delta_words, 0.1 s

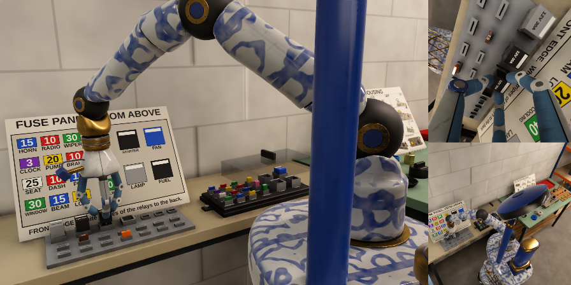R -267 318 717, 0 100 1, -47 -1 88, 25, tips 0 -19 146, 20 10 147, -19 10 146. Base. Camera 376, -1 22 97, 100 3 0

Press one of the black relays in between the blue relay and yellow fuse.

R right 11 up 30 away 5 close 15t500507497i485494493m515493493 B500500500
